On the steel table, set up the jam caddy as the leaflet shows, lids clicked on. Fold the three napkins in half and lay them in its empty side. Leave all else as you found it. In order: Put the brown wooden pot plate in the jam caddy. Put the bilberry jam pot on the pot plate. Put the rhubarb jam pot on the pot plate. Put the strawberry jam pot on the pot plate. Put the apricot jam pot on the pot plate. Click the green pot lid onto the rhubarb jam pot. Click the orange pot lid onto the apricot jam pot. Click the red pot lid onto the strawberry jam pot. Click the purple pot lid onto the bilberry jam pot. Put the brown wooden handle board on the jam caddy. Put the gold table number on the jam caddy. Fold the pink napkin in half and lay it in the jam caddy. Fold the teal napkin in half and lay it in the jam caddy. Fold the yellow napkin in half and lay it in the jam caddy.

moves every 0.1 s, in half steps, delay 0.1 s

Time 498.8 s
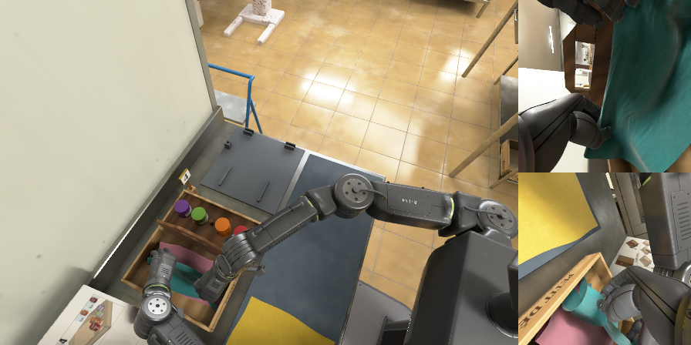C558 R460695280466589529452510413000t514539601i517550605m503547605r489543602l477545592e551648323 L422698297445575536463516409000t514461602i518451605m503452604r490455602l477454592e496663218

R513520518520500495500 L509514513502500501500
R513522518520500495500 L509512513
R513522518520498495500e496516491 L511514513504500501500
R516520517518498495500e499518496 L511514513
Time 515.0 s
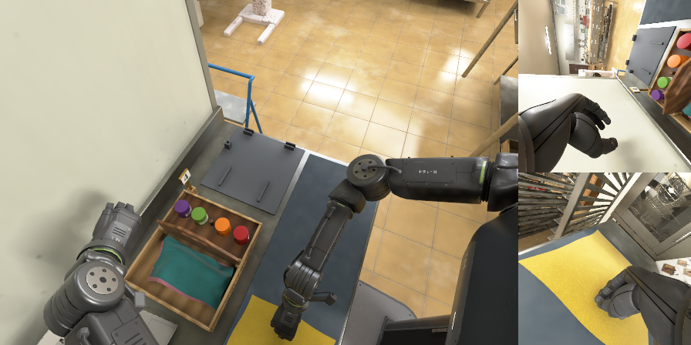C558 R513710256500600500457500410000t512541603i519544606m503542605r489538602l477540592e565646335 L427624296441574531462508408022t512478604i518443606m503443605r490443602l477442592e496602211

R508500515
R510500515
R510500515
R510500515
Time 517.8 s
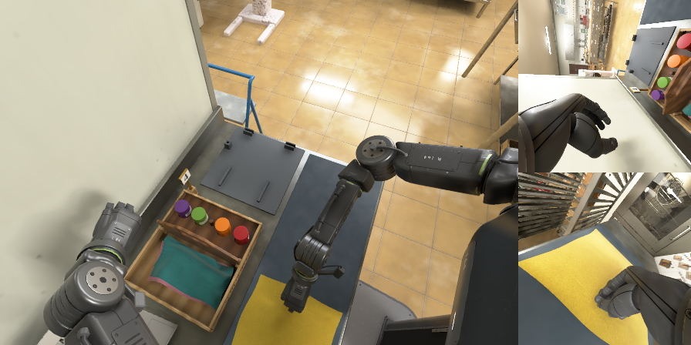C558 R520710271500600500457500410000t512541603i519544606m503542605r489538602l477540592e573645348 L427624295441574531462508408022t512478604i518443606m503443605r490443602l477442592e496602211

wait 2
R505502506
R506502508
R507502510
R509502513
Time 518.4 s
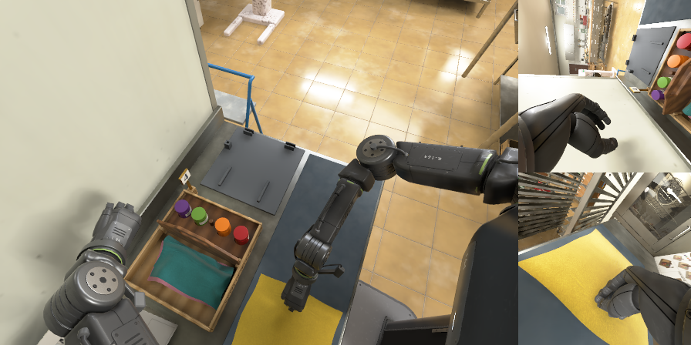C558 R520710272500600500457500410000t512541603i519544606m503542605r489538602l477540592e574645349 L427624295441574531462508408022t512478604i518443606m503443605r490443602l477442592e496602211

R512502516
R513502518
R513502518
R511502520
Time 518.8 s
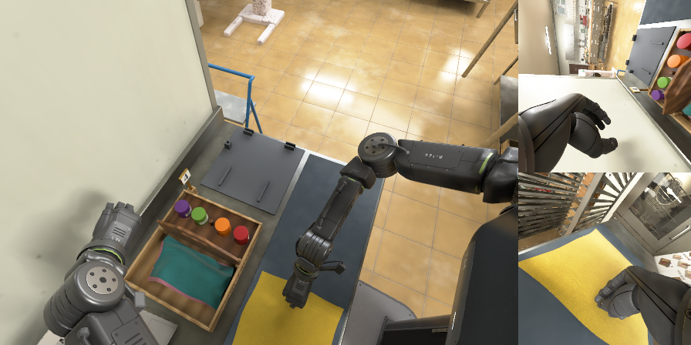C558 R521710274500600500457500410000t512541603i519544606m503542605r489538602l477540592e575645351 L427624296441574531462508408022t512478604i518443606m503443605r490443602l477442592e496602211

R511502520
R511502520
R511502518
R511502518
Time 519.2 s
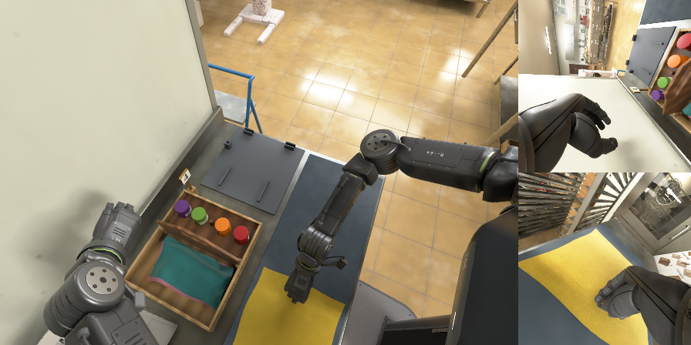C558 R523710277500600500457500410000t512541603i519544606m503542605r489538602l477540592e577644353 L427624295441574531462508408022t512478604i518443606m503443605r490443602l477442592e496602211

R511502518
R511502518e507492512
R513502520
R513502520
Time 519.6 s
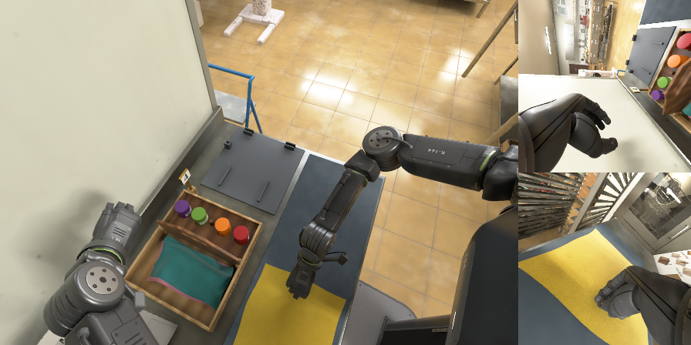C558 R524710280500600500457500410000t512541603i519544606m503542605r489538602l477540592e579643356 L427624295441574531462508408022t512478604i518443606m503443605r490443602l477442592e496602211

R513502518
R511502518
R511502518
R513502520
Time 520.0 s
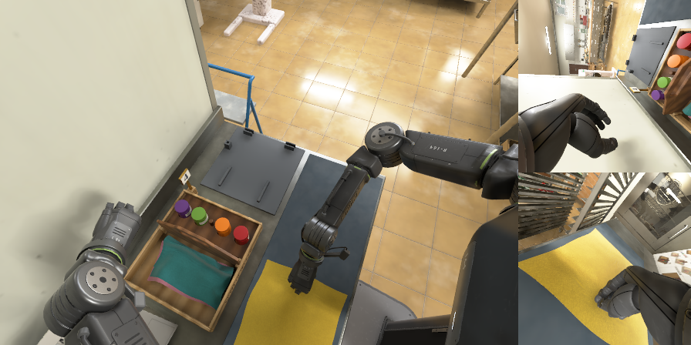C558 R525710283500600500457500410000t512541603i519544606m503542605r489538602l477540592e581643358 L427624295441574531462508408022t512478604i518443606m503443605r490443602l477442592e496602211

R513502520
R511502518
R511502518
R511502518
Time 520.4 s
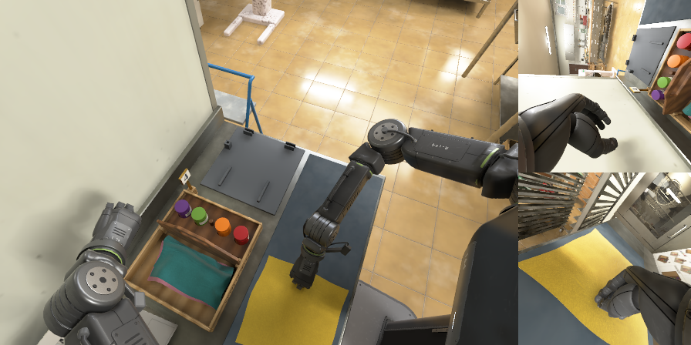C558 R527710286500600500457500410000t512541603i519544606m503542605r489538602l477540592e583642360 L427624296441574531462508408022t512478604i518443606m503443605r490443602l477442592e496602211

R511502518
R511502520
R513502518
R513502518
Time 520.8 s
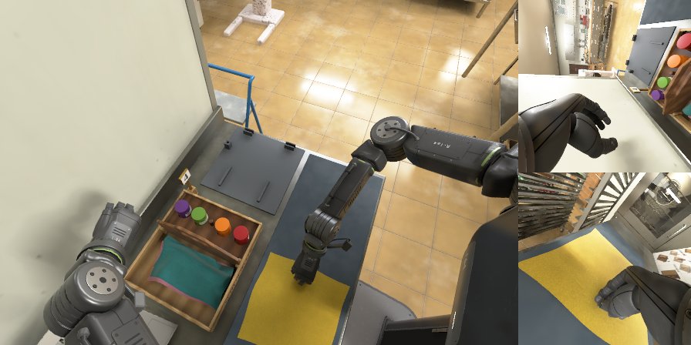C558 R528710288500600500457500410000t512541603i519544606m503542605r489538602l477540592e585642362 L427624295441574531462508408022t512478604i518443606m503443605r490443602l477442592e496602211

R513502518
R511502520
R511502520
R511502520
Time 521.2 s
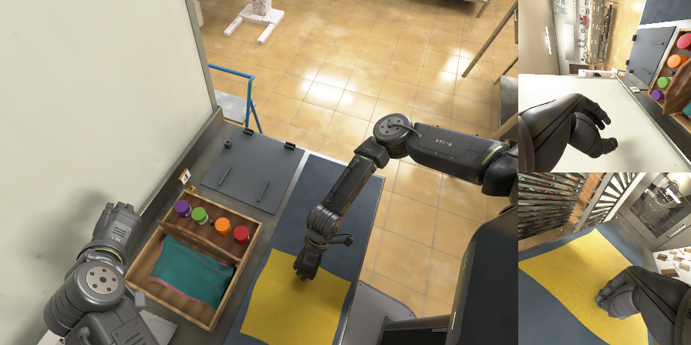C558 R529710291500600500457500410000t512541603i519544606m503542605r489538602l477540592e587641363 L427624296441574531462508408022t512478604i518443606m503443605r490443602l477442592e496602211

R511502518
R511502518
R511502518
R513502518
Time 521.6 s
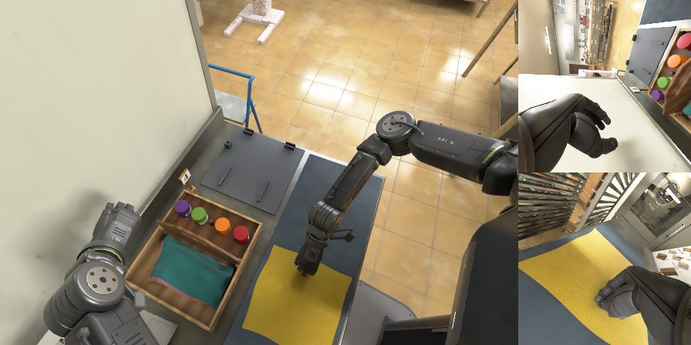C558 R531710294500600500457500410000t512541603i519544606m503542605r489538602l477540592e589641365 L427624296441574531462508408022t512478604i518443606m503443605r490443602l477442592e496602211

R511502518
R511502518
R511502520
R513502520
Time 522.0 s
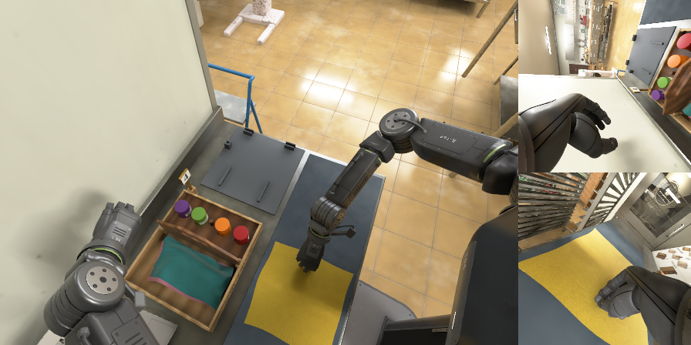C558 R532710297500600500457500410000t512541603i519544606m503542605r489538602l477540592e591640367 L427624296441574531462508408022t512478604i518443606m503443605r490443602l477442592e496602211

R513502520
R511502518
R511502518
R511502518
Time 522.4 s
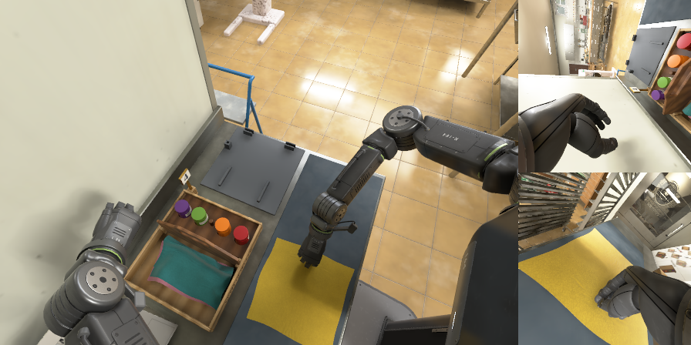C558 R534710300500600500457500410000t512541603i519544606m503542605r489538602l477540592e594639368 L427624296441574531462508408022t512478604i518443606m503443605r490443602l477442592e496602211

R511502518e508492509
R511502518
R511502518
R511502518
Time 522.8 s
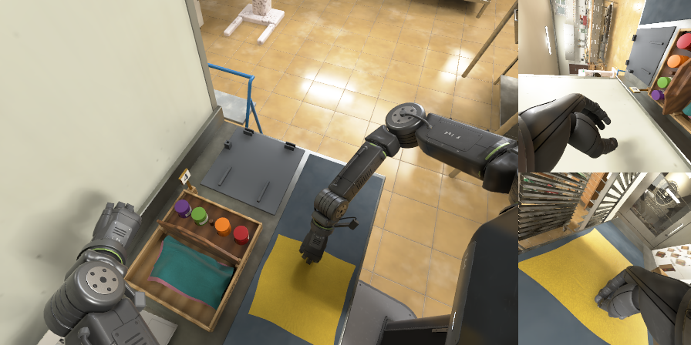C558 R535710303500600500457500410000t512541602i519544606m503542605r489538602l477540592e596638370 L427624296441574531462508408022t512478604i518443606m503443605r490443602l477442592e496602211

R511502518
R511502520
R511502518
R511504518
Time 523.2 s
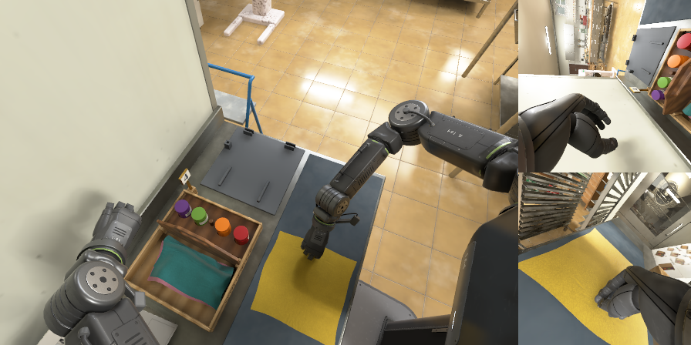C558 R536710306500600500457500410000t512541602i519544606m503542605r489538602l477540592e598637371 L427624296441574531462508408022t512478604i518443606m503443605r490443602l477442592e496602211

R511504518
R511504518
R511504518
R513504520
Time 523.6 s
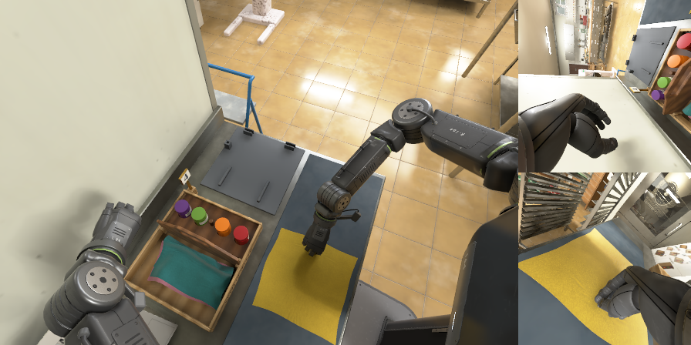C558 R538710309500600500457500410000t512541602i519544606m503542605r489538602l477540592e600637372 L427624295441574531462508408022t512478604i518443606m503443605r490443602l477442592e496602211

R513504520
R513504518
R511504518
R511504518
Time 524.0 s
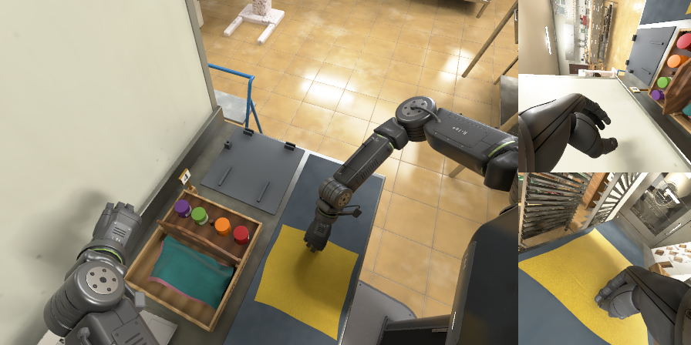C558 R539710312500600500457500410000t512542602i519544606m503542605r489538602l477540592e603636374 L427624296441574531462508408022t512478604i518443606m503443605r490443602l477442592e496602211

R510504515
hold
hold
hold
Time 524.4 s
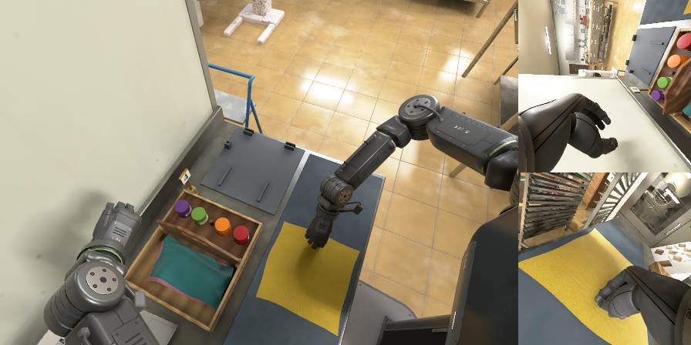C558 R540710313500600500457500410000t512542602i519544606m503542605r489538602l477540592e604636374 L427624296441574531462508408022t512478604i518443606m503443605r490443602l477442592e496602211

hold
R507504506
R509504511
R510504515
R510504515
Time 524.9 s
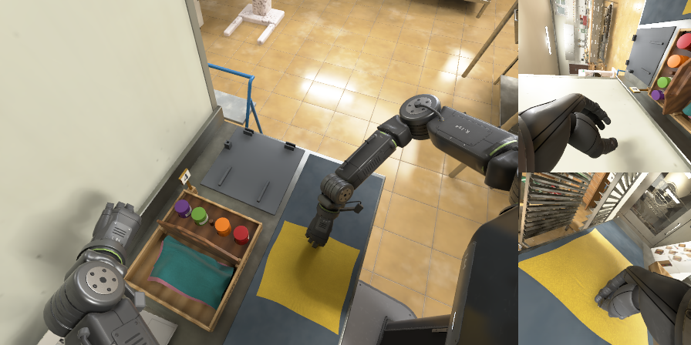C558 R541710315500600500457500410000t512542602i519544606m503542605r489538602l477540592e605636375 L427624295441574531462508408022t512478604i518443606m503443605r490443602l477442592e496602211

hold
R506504508
R507504506
hold
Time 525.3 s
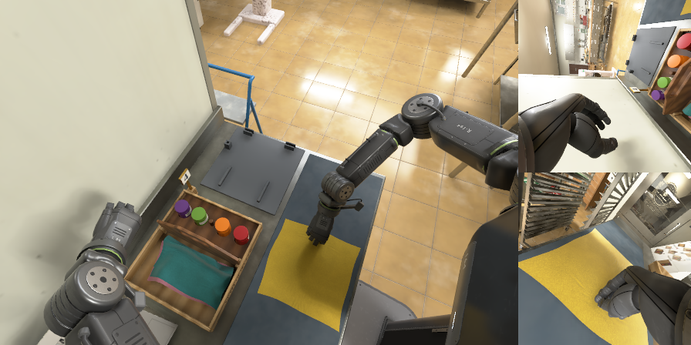C558 R541710316500600500457500410000t512542602i519544606m503542605r489538602l477540592e606636375 L427624296441574531462508408022t512478604i518443606m503443605r490443602l477442592e496602211

hold
hold
R504490501t502510495 L514502502r500499500l500499500
R504478499t502509496i497490496 L524508505t500501500i500499500m500499500r500498500l500498500
R504468493t502505498i498494497m500498499r500502500l499502500 L538516507499500498500
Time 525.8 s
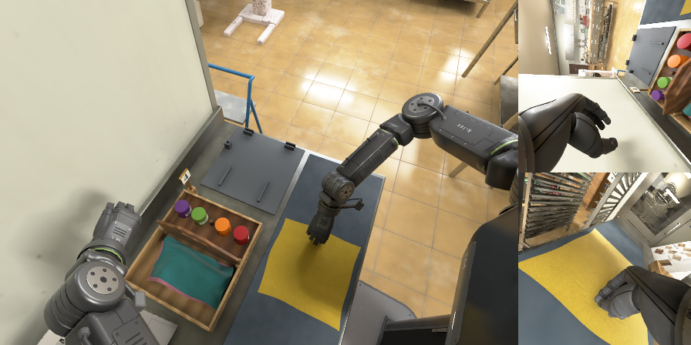C558 R542709316500600500457500410000t512542602i519543606m503542605r489538602l477540592e607635375 L428624296441574531462508408022t512478604i518443606m503443605r490443602l477441592e496602210

R506468485t501497501i499499499m500501500r500505500l499505500e494482505 L546524505t500502500i500498500m500498500r500498500l500498500
R506476481t501488502i500506500m500507500r500509500l499513501 L557530506
R506484479t501491501i500502500m500503500r500506500l500507500 L560532507499502498500t500503500i500498500m500498500r500498500l500498500
R507492477t500487501i500507500m500508500r500509500l500507500 L562532510m500498500
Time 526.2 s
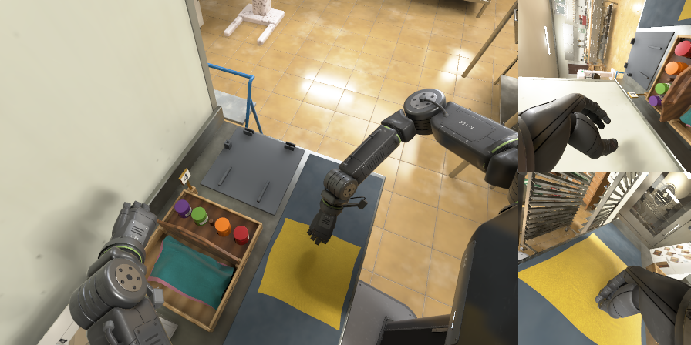C558 R542704314500600500457500410000t512536603i518546605m503546605r489544602l476548593e606633376 L435629297441575530462508408025t512480604i518441606m503442605r490441602l477439592e496603205

R509492477t500496501i499502500m500502500r500504500l501502499 L561532511499502496500i500498500m500498500r500498500l500498500
R509494477t500492501i499507500m500507500r500508500l500506500 L561534511499502496500
R509494477t501497501i500503500m500503501r500503500l500504500 L562536510t501502500i500498500m500498500l500498500
R509494477t501492500i500508500m500508500r500508500l500508500 L560540507499502498500r500499500e501502488
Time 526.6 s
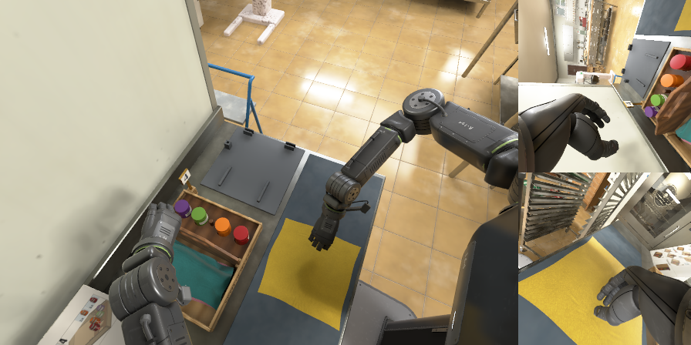C558 R543703311500600500457500410012t512527605i517552606m503552605r489552602l477553592e605633376 L445635299443576530462508408029t512481604i518439606m503439605r490439602l476437592e497604200

R509494476t500499500i500501500m500501500r500501500l500502500 L560542507r500499500e504496487
R509494477t500494500i500506500m500506500r500506500l500506500 L558544506498504499500t500501500
R509494477t500498500i500501500m500501500r500501500l500501500 L557544506496504499500t500502500i500499500m500499500r500499500l500499500
R509494477t500493500i500507500m500507500r500507500l500507500 L557544506r500499500
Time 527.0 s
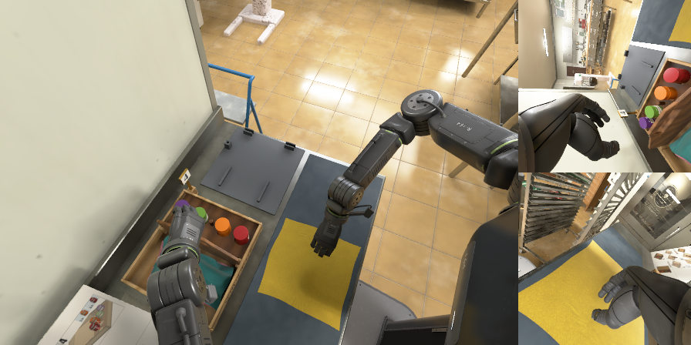C558 R544702307500600500457500410022t513522605i518557606m503557605r489557602l476559592e604634375 L455642300444577530461507408032t513483604i518438606m503438605r490438602l476436592e497604198

R509496477t500499500i500501500m500501500r500501500l500501500 L557544506496502499500i500498500m500498500r500498500l501498500
R511496476t500494500i500506500m500506500r500506500l500506500 L557546506
R509496477t500499500i500501500m500501500r500501500l501501500 L557544506498502499500t500501500l500498500
R509498477t500493500i500506500m500506500r500507500l501506500 L557544506496502499500r500499500l500499500
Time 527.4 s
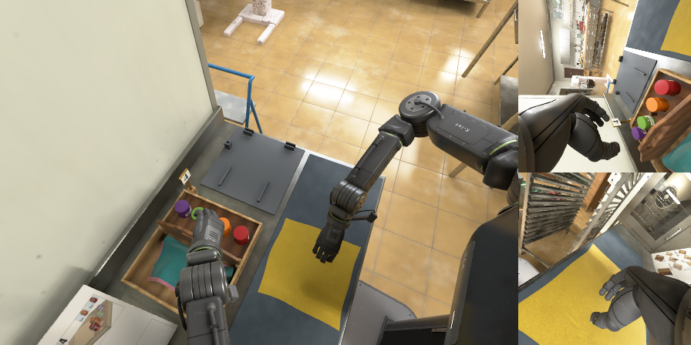C558 R545702303500600500457500410031t513518605i518562606m503561605r489562602l476564592e603635375 L464650302444578529460506409036t513485604i518436606m503436605r490436602l477434592e498605197

R509498477t500499500i500501500m500501500r500501500l500501500 L558544508t500502500i500499500m500499500r500499500l500499500
R507500475t500494500i500506500m500506500r500506500l500506500 L558544508496502499500r500499500
R507502475t500499500i500501500m500501500r500501500l500501500 L557544506t500502500i500498500m500498500r500498500l500499500
R506504473t500493500i500506500m500506500r500506500l500506499 L555546505498504499500l500499500
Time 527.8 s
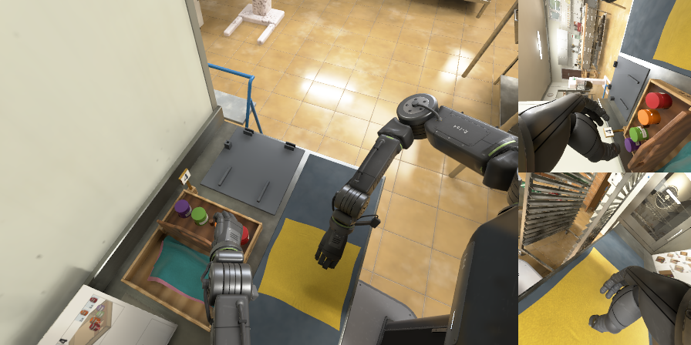C558 R546702299500600500457500410040t512513605i518566606m503566605r489566602l477568592e602636374 L473658303445578528459504409038t513486604i518435606m503435605r490435602l477433592e497608198

R506506473t500498500i500501500m500501500r500501500l500502500e486506490 L553548505t500502500i500498500m500498500r500498500l500498500
R506506473t500493500i500506500m500506500r500506500l500506499 L552550507499502498500
R506508473t500498500i500502500m500502500r500502500l500501500 L550550508t500502500i500498500m500498500r500498500l500498500
R506512473t500493500i500507500m500507500r500507500l500505499 L548552508499500498500
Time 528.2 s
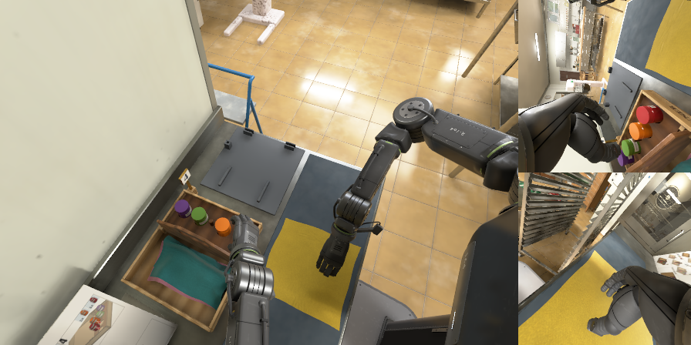C558 R547703295500600500457500410049t512508605i518570606m503570605r489571602l477573592e599638372 L482666304446579528458504410042t512488604i518434606m503433605r490433602l477431592e497613200

R506512473t500497500i500503500m500503500r500503500l500503500 L545552509499500498500t500502500i500498500m500498500r500498500l500498500
R504510472t500492500i500508500m500508500r500508500l500506498 L545552509499500498500
R504510472t500496500i500503500m500504500r500503500l500503499 L546554507499500498500t500502500i500498500m500498500r500498500l500498500
R504510472t500492500i500508500m500508500r500508500l500506497 L546554507499500498500
